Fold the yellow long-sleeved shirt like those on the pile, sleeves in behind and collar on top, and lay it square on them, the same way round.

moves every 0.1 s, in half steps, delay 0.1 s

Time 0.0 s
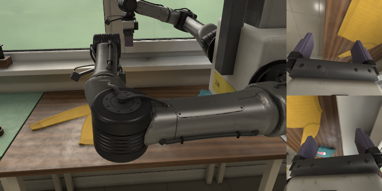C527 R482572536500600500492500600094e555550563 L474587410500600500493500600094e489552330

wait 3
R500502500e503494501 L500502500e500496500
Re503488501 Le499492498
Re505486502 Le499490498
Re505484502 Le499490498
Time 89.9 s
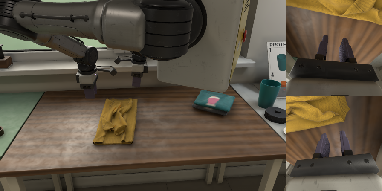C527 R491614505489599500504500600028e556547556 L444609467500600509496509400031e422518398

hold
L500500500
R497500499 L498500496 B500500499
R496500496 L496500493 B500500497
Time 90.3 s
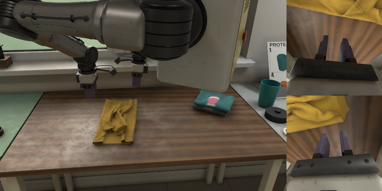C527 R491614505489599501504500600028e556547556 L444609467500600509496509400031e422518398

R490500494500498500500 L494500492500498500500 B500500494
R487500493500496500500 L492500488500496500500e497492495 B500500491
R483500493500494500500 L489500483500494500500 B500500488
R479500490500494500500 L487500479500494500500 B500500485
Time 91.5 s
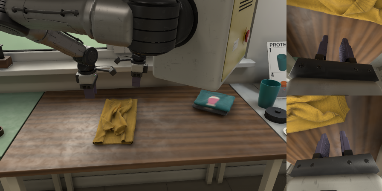C527 R490614505489599500503500600028e561551551 L444609467500600509496509400031e415515403

R471500483500492500500 L483500470500492500500 B500500477
R474500484500492500500 L483500470498492501500 B500500479
R475500486500492500500 L484500472498492501500 B500500481
R476500487500494500500 L486500476500492500500 B500500483
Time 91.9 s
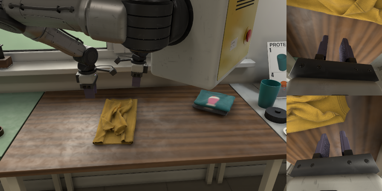C527 R491614505490599500504500600028e563553548 L444609467500600508496508400031e412514406

R479500490500494500500e474502502 L487500479 B500500485
R485500492500494500500 L492500484500496500500e496492488 B500500488
R490498494 L494500487500496500500e498492492 B500500491
R493498495500498500500 L496498493e496494491 B500500494
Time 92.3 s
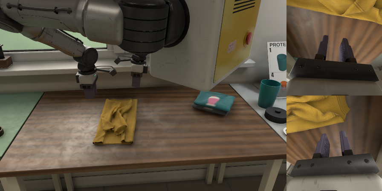C527 R490614505490599501504500600028e564553547 L444609467500600509496509400031e411514407

R494500496 L497500495 B500500496
L497500499
hold
hold
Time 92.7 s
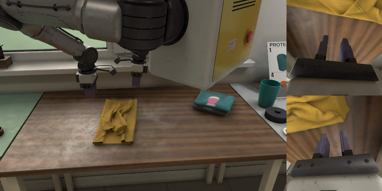C527 R490614505490599501504500600028e564553547 L444609467500600509496509400031e411513408

R500500500
hold
hold
R501502502500500500510 L504500516498500501508e501518506
R500504504499500498500e500500500 L506502535e505530515
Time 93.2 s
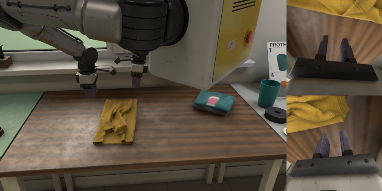C527 R491614505490599501504500600028e564552547 L444609467500600509496509400031e411514408

R500508509501500497500 L510504547497500499500e513526530
R500510509500500496500 L512508550496500500500
R499508507 L510506555496500500500
R498512510500500496500 L510512560496500500500
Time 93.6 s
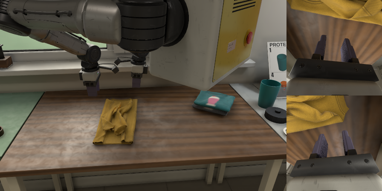C527 R490616507492600500504500600038e564553547 L446610477500600506495506400039e414519416

R501516511 L513516561496500500500
R498518510500500496500 L514520560496500500500
R500520509 L514524560496500500500
R500520509500500496500 L513524558496500502500
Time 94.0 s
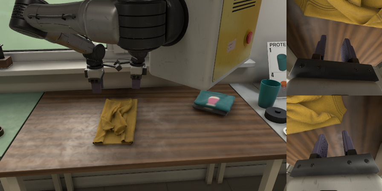C527 R490619509495600500504500600038e563554546 L448614490501600502496502400039e422526427

R500520509 L513526556496500502500
R497522508498500496500 L513530554e545530545
R499522507498500496500 L512534550
R499524507 L511538544
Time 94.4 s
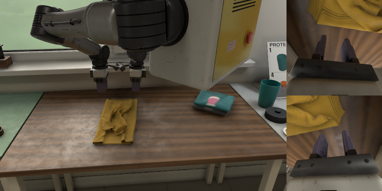C527 R490624511498600500504500600038e562556545 L451620502500600500495500400039e431533436

R499524507501500497500 L508542538
R498522505 L509540536
R497518504 L509536531
R499516503499500498500 L507530523
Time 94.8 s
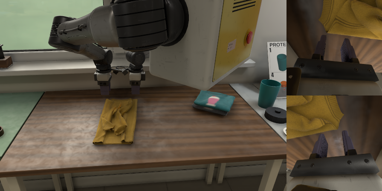C527 R490628512499600500504500600038e561558544 L453628510500600499495499400039e440542442

R499510503 L504520512
L500508504
hold
R500500500
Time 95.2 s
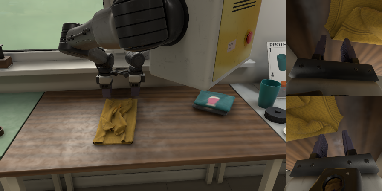C527 R489630512500600500504500600038e560558544 L454632512500600500496500400039e442544443

R502502499 L500500500
R502508499 L498506501498500501500
R500512500497500499500 L498512501496500500500
R501518502496500500500 L498516501496500500500
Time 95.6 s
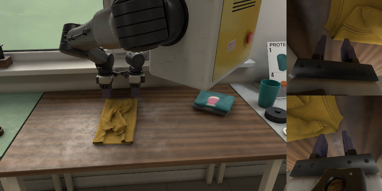C527 R490632512500600499504501600038e560559544 L453633513500600498495498400039e444546443

R503522501494500501500 L496520500496498500500
R503524501494500501500 L496522500494498501500
R503524501494500501500 L498522501494500501500
R503524501494500501500 L498522501494500501500
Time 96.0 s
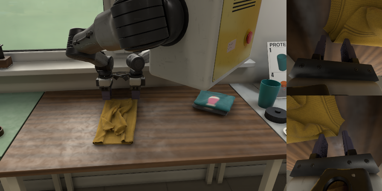C527 R490637513500600494504506600038e561561543 L453637513500600494496494400039e449550445

R502524499494500501500 L496520500494500501500
R502520499494500501500 L497518499494500501500
R502516499496500500500 L498514501496500500500
R501510502
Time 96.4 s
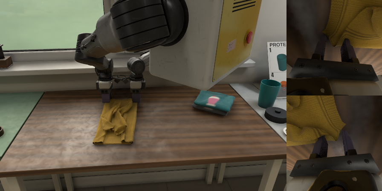C527 R490641512500600490504510599038e562563542 L452641513500600490496490401038e455554447

L499506498
L499506498
L499506498498500501500
hold
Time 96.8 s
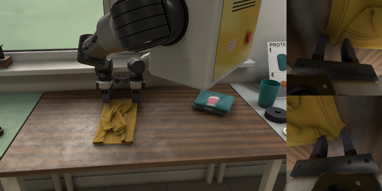C527 R490641513500599490504510599038e562563542 L452641513500599490496490401038e455554447

hold
hold
R500504496498500501489 L499506494501500502490
R500504491 L499506489
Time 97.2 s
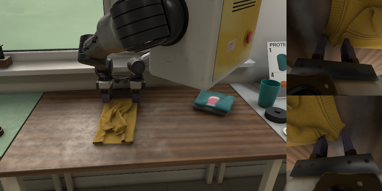C527 R490641513500599490504510599038e562563542 L452641513500599490496490401038e455555447

L499506489
L499506489498500501500
hold
L500504496498500501497
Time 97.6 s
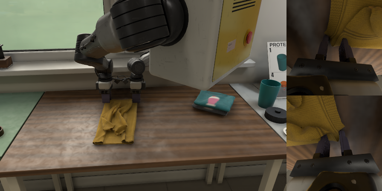C527 R490641512499599489504511599027e562564541 L452641512500599490496490401028e453554446

hold
hold
R501504493502500499489e494496501 L501506493500500500490
R501504488 L501506488
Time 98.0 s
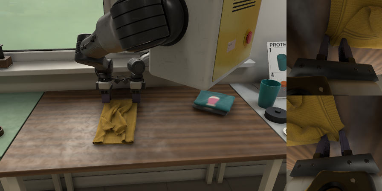C527 R490641511499599490504510599027e562563542 L452641512500599489496489401019e453554446

L499504489
L499506494500500500497
hold
hold
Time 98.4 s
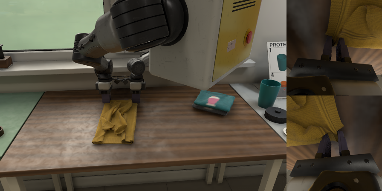C527 R490641510499599490504510599016e561563542 L452641511500599489496489401014e451553445

hold
hold
R502506495499500498492 L501506493501500502486
R503506492499500498492 L500506491e492492497
R504506494502500499495 L500506491
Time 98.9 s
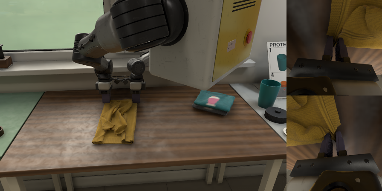C527 R490641510499599489504511599009e561563541 L452641511500599490496490401008e451553445

R502506495
hold
R503506496
L499504494
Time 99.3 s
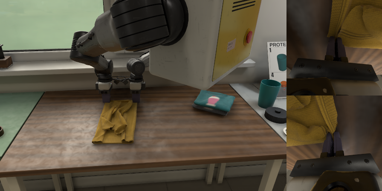C527 R490641510499599490504510599004e561563541 L452641510499599490496490401004e450552445

R504496494502500499490 L499496494502500499500
R503486492504500498500 L500486491504500500500
R502478490506500499500 L499476489504500500500
R499472489506500499500 L499470489506500499500
